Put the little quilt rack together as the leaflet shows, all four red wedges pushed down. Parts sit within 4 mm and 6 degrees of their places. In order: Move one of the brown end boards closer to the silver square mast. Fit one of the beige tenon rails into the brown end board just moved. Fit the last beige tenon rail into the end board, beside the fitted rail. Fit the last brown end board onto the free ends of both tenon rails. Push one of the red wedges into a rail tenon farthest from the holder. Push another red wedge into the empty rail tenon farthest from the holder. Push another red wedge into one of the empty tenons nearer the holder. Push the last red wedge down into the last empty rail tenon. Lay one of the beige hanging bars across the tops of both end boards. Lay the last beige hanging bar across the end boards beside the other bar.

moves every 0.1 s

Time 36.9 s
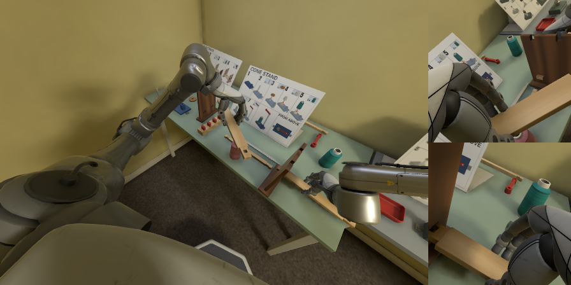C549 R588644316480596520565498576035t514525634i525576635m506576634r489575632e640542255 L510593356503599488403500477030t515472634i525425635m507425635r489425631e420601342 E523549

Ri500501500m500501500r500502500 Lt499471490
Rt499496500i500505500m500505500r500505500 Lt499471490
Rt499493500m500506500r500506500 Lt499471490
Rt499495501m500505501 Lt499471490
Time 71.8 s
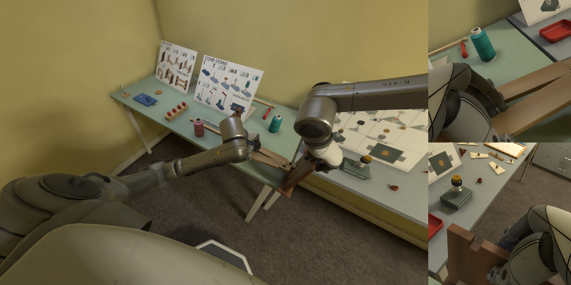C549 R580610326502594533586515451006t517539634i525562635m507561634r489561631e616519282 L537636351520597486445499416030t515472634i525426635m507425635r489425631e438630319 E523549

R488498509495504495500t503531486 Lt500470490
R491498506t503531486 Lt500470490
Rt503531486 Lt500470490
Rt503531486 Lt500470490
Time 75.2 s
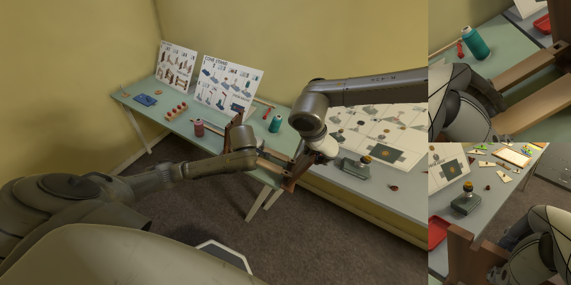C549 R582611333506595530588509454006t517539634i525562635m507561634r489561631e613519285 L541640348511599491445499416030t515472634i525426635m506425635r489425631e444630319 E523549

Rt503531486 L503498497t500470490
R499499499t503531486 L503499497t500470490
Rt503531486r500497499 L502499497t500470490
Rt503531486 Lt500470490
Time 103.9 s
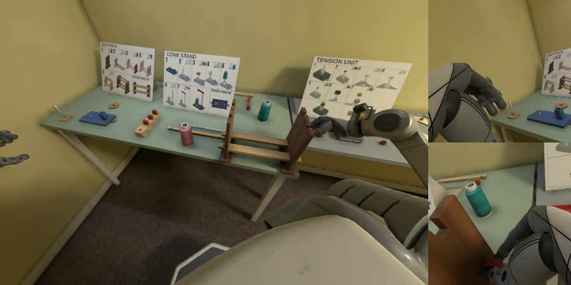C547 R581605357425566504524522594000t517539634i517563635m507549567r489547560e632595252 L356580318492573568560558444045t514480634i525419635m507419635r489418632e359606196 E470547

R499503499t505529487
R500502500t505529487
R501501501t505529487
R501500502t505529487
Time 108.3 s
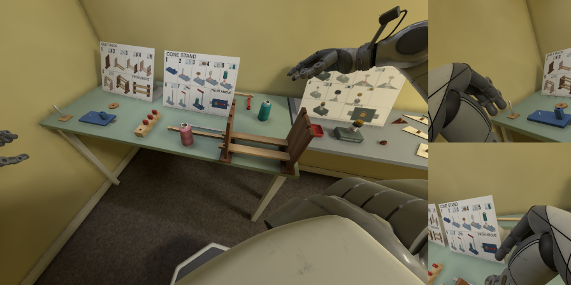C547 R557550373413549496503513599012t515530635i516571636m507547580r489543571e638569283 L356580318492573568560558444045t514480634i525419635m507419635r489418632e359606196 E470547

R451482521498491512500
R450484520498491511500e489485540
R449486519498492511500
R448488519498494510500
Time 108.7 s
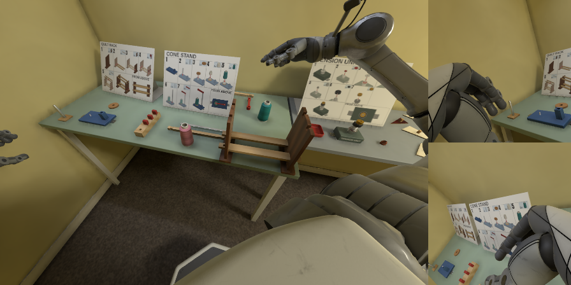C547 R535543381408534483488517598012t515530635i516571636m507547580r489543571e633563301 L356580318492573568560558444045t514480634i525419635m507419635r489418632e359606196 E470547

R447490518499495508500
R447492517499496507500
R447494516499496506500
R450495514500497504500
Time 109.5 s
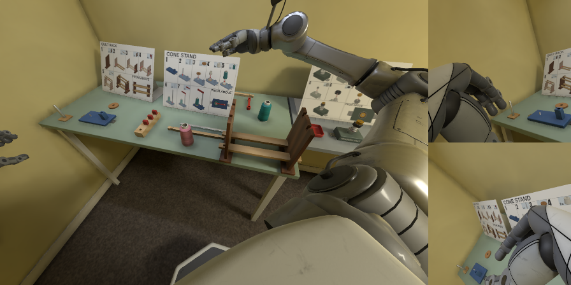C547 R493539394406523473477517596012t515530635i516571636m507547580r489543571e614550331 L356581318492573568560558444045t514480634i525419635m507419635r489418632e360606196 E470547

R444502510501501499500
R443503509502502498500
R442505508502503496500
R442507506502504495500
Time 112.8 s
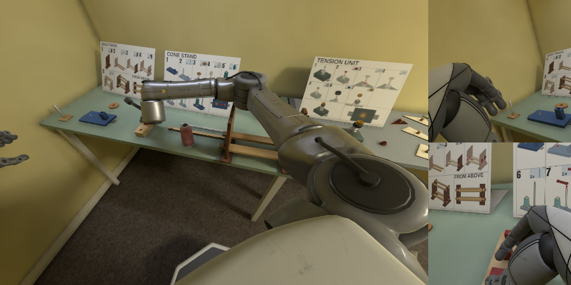C547 R411613394432571518525500597012t515530635i516571636m507547580r489543571e524562362 L356581318493573568560558444045t514480634i525419635m507419635r489418632e360606195 E470547

R502512499500499500500t500503500i500498500
R502515500t501507500i500495500
R502513500i500494500
R501507499t501506500i501494500
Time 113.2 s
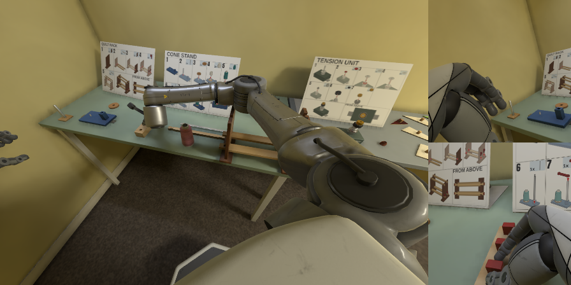C547 R411619394432571517524500597005t516536635i516567636m507547580r489543571e524565362 L356581318493573568560558444045t514480634i525419635m507419635r489418632e360606195 E470547

R501502499t501506500i501494500
Rt501505500i500499500
Rt501506498i501492498
Rt502517493i503480492m500500498r500500498
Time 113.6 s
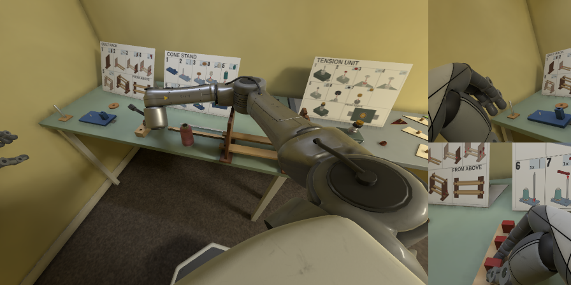C547 R411619394431571517524500597001t517539635i517566636m507547580r489543571e524565362 L356581318492573568560558444045t514480634i525419635m507419635r489418632e360606195 E470547

Rt503528487i506469486m500500496r500500497
Rt504531485i507467483r500500497
Rt503531486m500500497r500500497
Rt503530486m500500497r500500497
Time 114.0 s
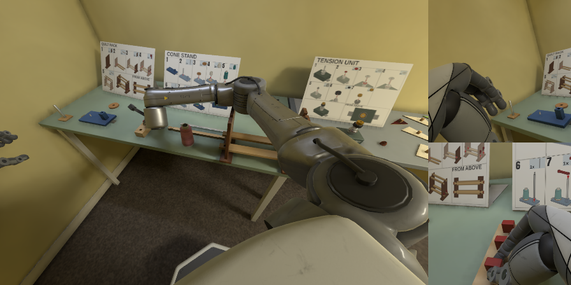C547 R411620394432571517524500597000t517540634i517564636m507547577r489543568e524565362 L356581318493573568560558444045t514480634i525419635m507419635r489418632e360606195 E470547

Rt503531486m500500497r500500497
R501497499t503531485i506468484m500500497r500500497
R501486499t503531485m500500497r500501497
R501474499499500501500t503531485m500500497r500501497
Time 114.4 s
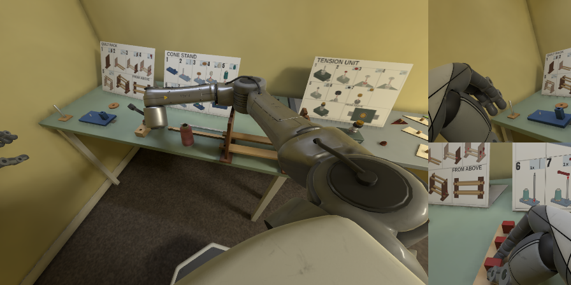C547 R411619394432571517524500597000t517540634i517564636m507547573r490544564e525564362 L356581318493573568560558444045t514480634i525419635m507419635r489418632e360606195 E470547

R503464500495499503500t503530486m500500497
R506461500490498507500t503530486m500500497r500501498
R512456499484496511500t503531486m500501497
R519451498480495514500t503531486r499502499
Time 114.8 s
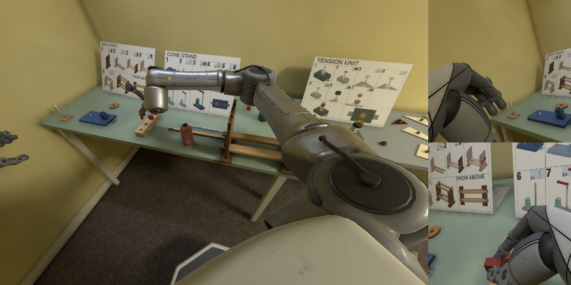C547 R413602393425566506521515597000t517540634i518564636m507548569r489545561e532557364 L356581318493573568560558444045t514480634i525419635m507419635r489418632e360606195 E470547

R527449496479494515500t503531486m500501499
R532452492481493515500t503531486
R536456490483493514500t503531486
R539459489484494514500t503531486
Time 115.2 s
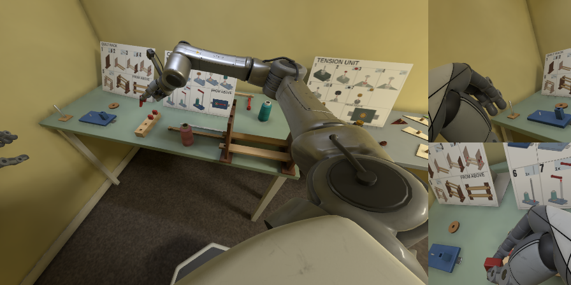C547 R424581389414548484507544590000t517540634i518564636m507549568r489547560e552553364 L356581318493573568560558444045t514480634i525419635m507419635r489418632e360606195 E470547

R541463489486494513500t503531486
R543465487487494513500t503531486
R546468486488495513500t504531486
R547470485489495512500t504531486
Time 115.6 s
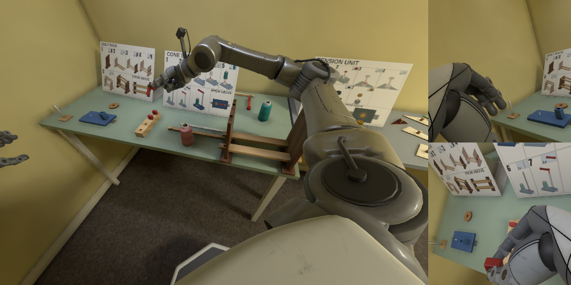C547 R441566383408527470492560580000t517540634i518564636m507549568r489547560e573554359 L356581318493573568560558444045t514480634i525419635m507419635r489418632e360606195 E470547

R548473484490496512500t504531486
R549475483490496512500t504531486
R551478483491497511500t504531486
R551479483493497510500t504531486
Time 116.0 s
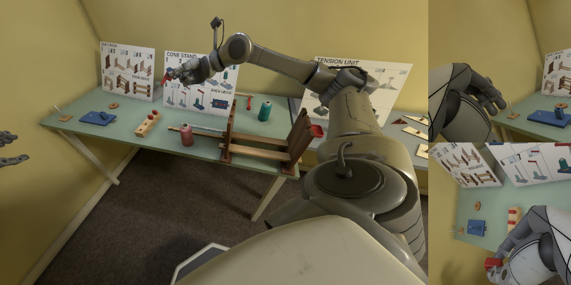C547 R461554376407508464479568570000t517540634i518564636m507549568r489547560e593555349 L356581318493573568560558444045t514480634i525419635m507419635r489418632e360606195 E470547

R551481482494497509500t504531486
R551484482494498509500t504531486
R552486482495499508500t504531486
R551488481496500508500t504531486
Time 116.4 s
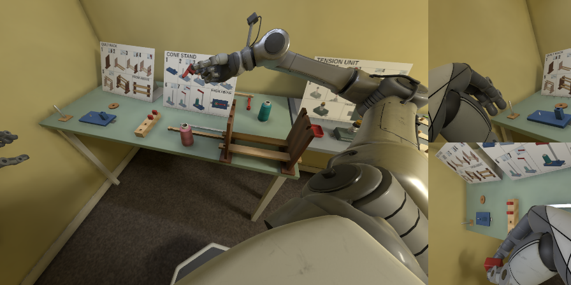C547 R483547369407494463470570565000t517540634i518564636m507549568r489547560e612554333 L356581318493573568560558444045t514480634i525419635m507419635r489418632e360606195 E470547

R551489480496500507500t504531486e533521460
R553491481496500506500t504531486e528536460
R555493482497501505500t504531486
R556494481498501505500t504531486
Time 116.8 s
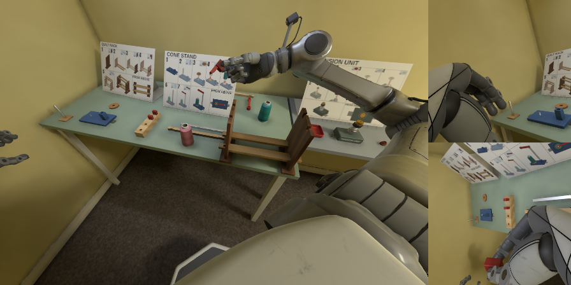C547 R504543362408485465465571562000t517540634i518564636m507549568r489547560e626565315 L356581318493573568559558444045t514480634i525419635m507419635r489418632e360606195 E470547

R555498480499502504500t504531486
R555499481500502503500t504531486
R555501481500502501500t504531486
R555503481501503500500t504531486
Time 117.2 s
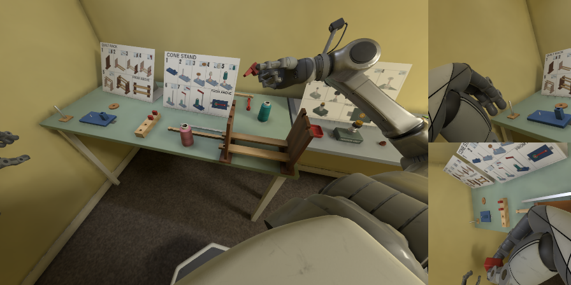C547 R524542356407481468465570562000t517540634i518564636m507549568r489547560e632579297 L356581318493573568560558444045t514480634i525419635m507419635r489418632e360606196 E470547

R555505481502504498500t504531486
R554507481503504497500t504531486e507517458
R554510481504504496500t504531486e505514459
R554514482505504494500t504530486e503513460
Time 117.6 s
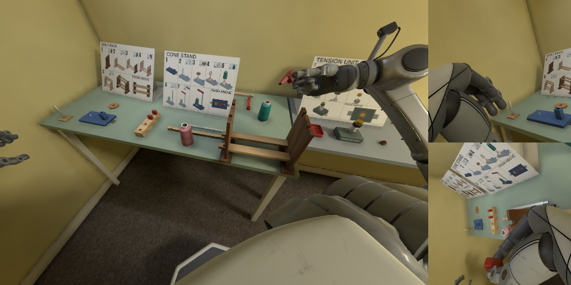C547 R550544348404486475472568568000t517540634i518564636m507549568r489547560e635586278 L356580318493573568560558444045t514480634i525419635m507419635r489418632e359606196 E470547

R552517482506504492500t504530486e501510461
R551521483507504490500t504531486
R548525483509504488500t504531486
R545530485510504485500t505531486
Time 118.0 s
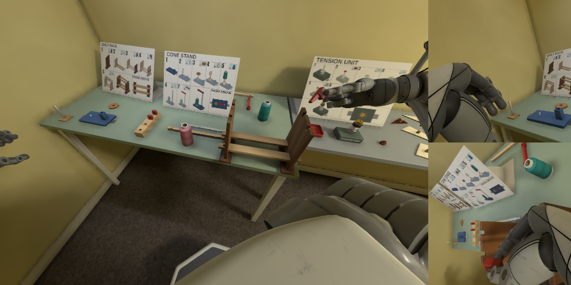C547 R571554341402501481486563576000t517540634i518564636m507549568r489547560e634591263 L356580318492573568560558444045t514480634i525419635m507419635r489418632e359606196 E470547

R539536487511504482500t505530486
R533542489512503480500t505530486
R523547491513502478500t505530486e492511471
R513549494514502476500t505531486
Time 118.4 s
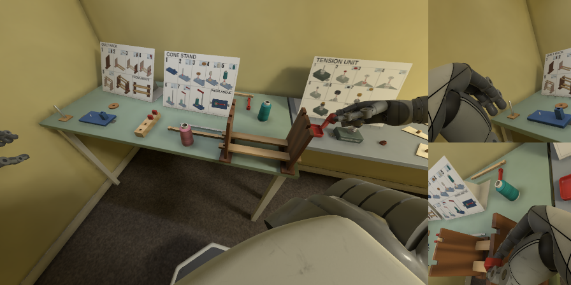C547 R585572337405530488505550586000t517540634i518564636m507549568r489547560e631596251 L356580318492573568560558444045t514480634i525419635m507419635r489418632e359606196 E470547

R501550497514501476500t505530486
R492550499512500477500t505530486
R486544501510499479500t505530486
R484537501508499483500t505530486
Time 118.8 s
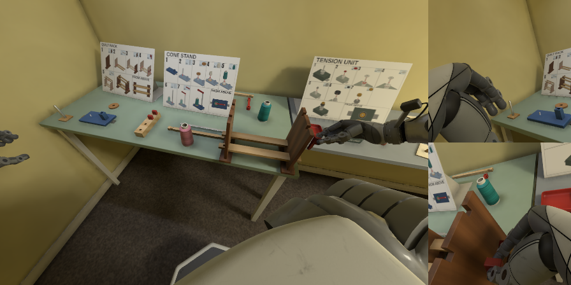C547 R583594338420560497518530594000t517540634i518564636m507549568r489547560e626603243 L356581318492573568560558444045t514480634i525419635m507419635r489418632e359606196 E470547

R486527501505500490500t505530486
R489519501502500495500t505530486
R494510501t505530486
Rt505530486
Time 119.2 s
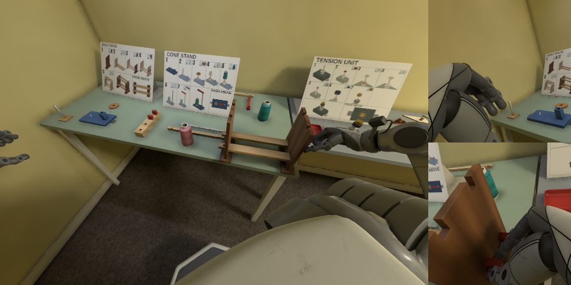C547 R578604339427568499521524595000t517540634i518564636m507549568r489547560e623607241 L356581318492573568560558444045t514480634i525419635m507419635r489418632e359606196 E470547

Rt505530486
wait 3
R500500499
R499500498
hold
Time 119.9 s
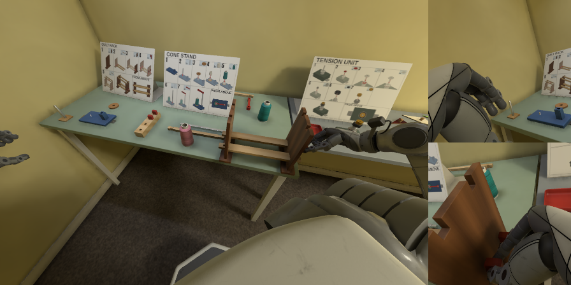C547 R578604338427568499521524595000t517540634i518564636m507549568r489547560e623607241 L356581318492573568560558444045t514480634i525419635m507419635r489418632e359606196 E470547

hold
hold
R500501500499501500500
R499502500497502500500
R498503500495503499500
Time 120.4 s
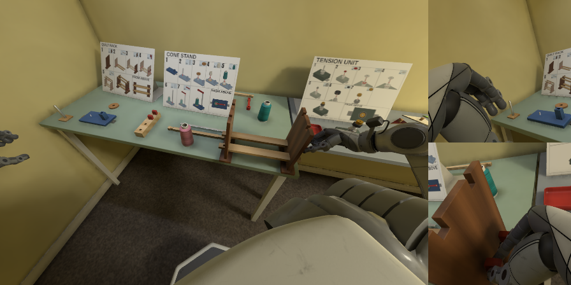C547 R578604339426568499522525594000t517540634i518564636m507549568r489547560e623607241 L356581318492573568560558444045t514480634i525419635m507419635r489418632e359606196 E470547

R498503500495503499500
R498503500
R499503500
R500502500
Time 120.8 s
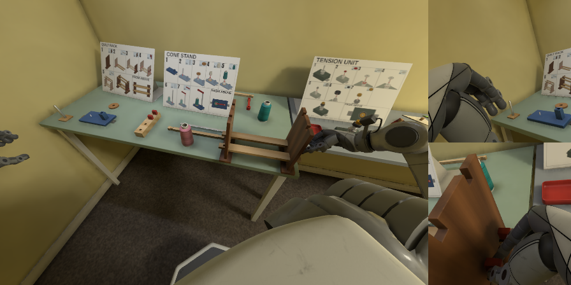C547 R577606339427568497525530592000t517540634i518564636m507549568r489547560e624605242 L356581318492573568560558444045t514480634i525419635m507419635r489418632e359606196 E470547

R501501501
R501501501
R501500501
R500500499504500499500
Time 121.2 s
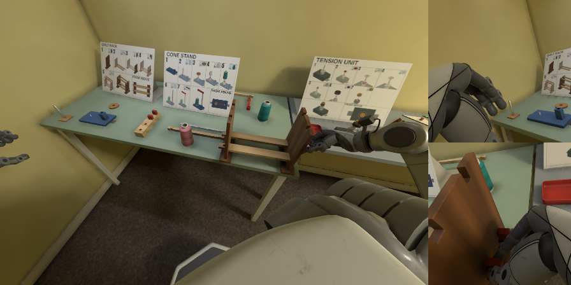C547 R577607340427568497525530592000t517540634i518564636m507549568r489547560e624606242 L356581318492573568560558444045t514480634i525419635m507419635r489418632e359606196 E470547

R499501496508500498500
R499502492512500497500
R498502491514500497500
R499502493510500498500
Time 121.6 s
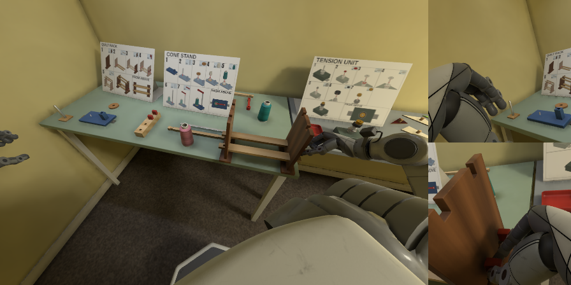C547 R577608338430571508525514596000t517540634i518564636m507549568r489547560e618612235 L356581318492573568560558444045t514480634i525419635m507419635r489418632e359606196 E470547

hold
hold
hold
R499504498
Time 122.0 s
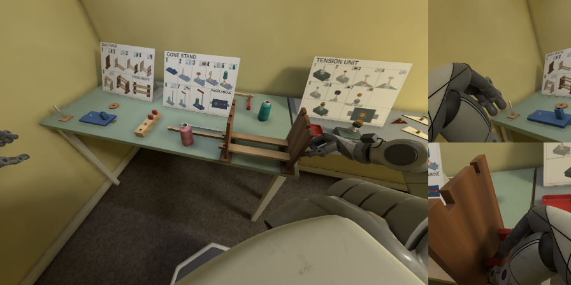C547 R577608337430571511526511596000t517540634i518564636m507549568r489547560e616613233 L356581318492573568560558444045t514480634i525419635m507419635r489418632e359606196 E470547

R497508497t505523490i504475489
R498511498t502508497i501491497
R499510499t500499500i501500500
R500506499i501501500
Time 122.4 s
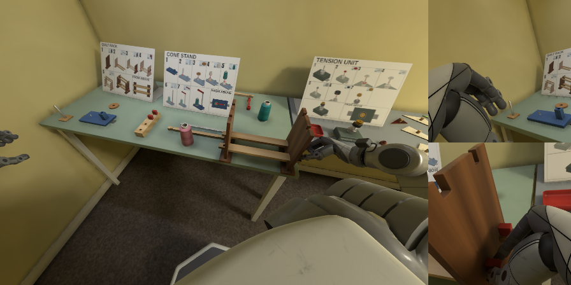C547 R576612337430571510525511596002t517539634i517565636m507549568r489547560e613615232 L356581318492573568560558444045t514480634i525419635m507419635r489418632e359606196 E470547

hold
Rt500500499i500501500
Rt500498500i500503500
Rt499493500i499507500m500499503r500499503
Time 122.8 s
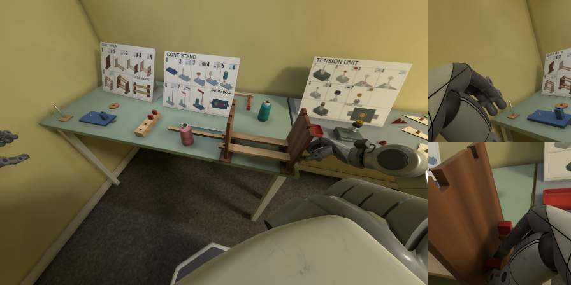C547 R576613337430571510525511596005t516537634i518567636m507549568r489547560e613615231 L356581318492573568560558444045t514480634i525419635m507419635r489418632e359606196 E470547

Rt499493500m500500505r500499506
Rt499496500i499502500m500499508
Rr500499506
R501498499m500501504r501498505
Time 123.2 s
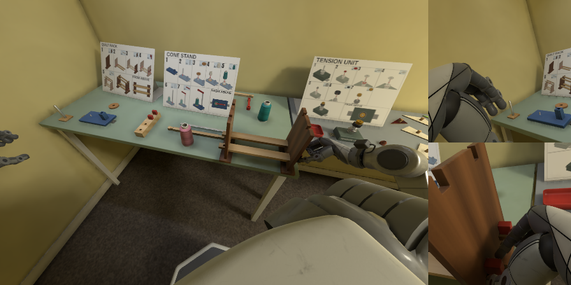C547 R576613337430571510525511596012t515531634i517572636m507547575r489545567e613615231 L356581318492573568560558444045t514480634i525419635m507419635r489418632e359606196 E470547

R504488498m500500502
R507475498t500499500m500500502r500499502
R509464499m500500502
R511456501m500500502r500500501
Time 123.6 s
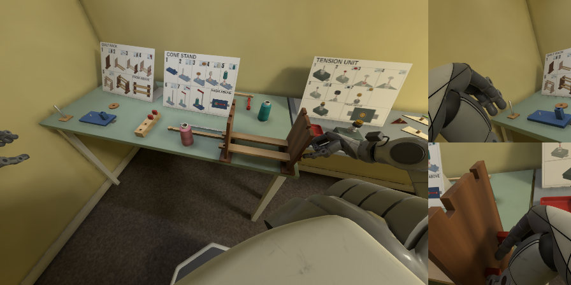C547 R578604337430571511526511596013t515530634i517571636m507547578r489543571e618610233 L356581318492573568560558444045t514480634i525419635m507419635r489418632e359606196 E470547

R511451506
R509448512m499500502
R505448518
R501449523m500500501
